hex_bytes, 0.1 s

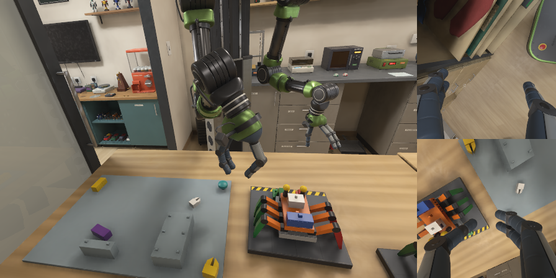R 50 312 401, -6 100 -1, -82 -4 57, 31, tips 0 -25 144, 12 23 148, -12 24 148. L 473 514 803, 19 91 -38, -40 42 81, 126, tips 0 75 145, 12 -74 147, -12 -74 147. Base. Camera 1312, -4 48 87, 100 8 0

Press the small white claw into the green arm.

88392087680481A865BDF8008008008007F67F28007F37FD800800800800800800000800800800800800800800800800800800800
